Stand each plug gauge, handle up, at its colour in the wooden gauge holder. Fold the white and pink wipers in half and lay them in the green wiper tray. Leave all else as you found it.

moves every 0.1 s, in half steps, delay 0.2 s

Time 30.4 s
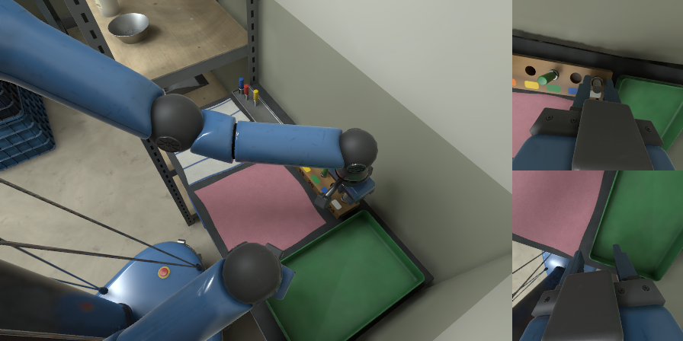C557 R506654286514596524587499451056e432625237 L556662334521597512551500414027e465593333

L477450534
L462462560
L452478578
L446492587
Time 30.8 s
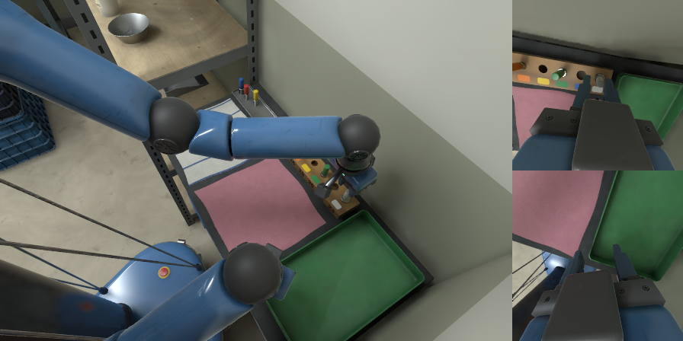C557 R506654286514596524587500451056e432625237 L554654337521597512551500414027e461597335

L444498587
L444496587
L444496587
L446498587
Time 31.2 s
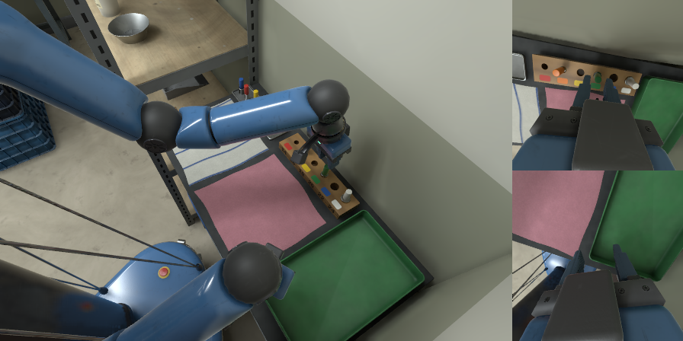C557 R506654286514596524587500451056e432625237 L542650355521597512551499414027e451606343

L446500587
L446500587
L444502587
L444504587
